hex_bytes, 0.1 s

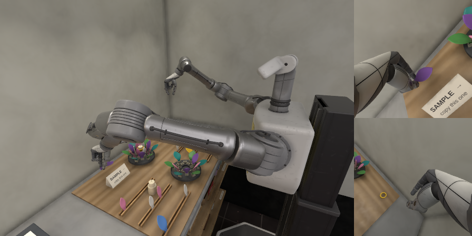R -55 311 1233, 1 100 0, -98 1 21, 10, tips 16 32 134, 17 68 135, 7 48 80, -11 44 71. L -399 549 727, -16 98 -12, 79 6 -61, 1, tips 16 -37 134, 17 -61 136, 7 -48 73, -11 -45 64. Base. Camera 641, -1 38 92, 100 3 0

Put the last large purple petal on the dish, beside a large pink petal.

7FB7FD801800800800E7C8008008008008008008008008008008008008928C07977E28826EEFFF800800800800800800800800800800800800800800800
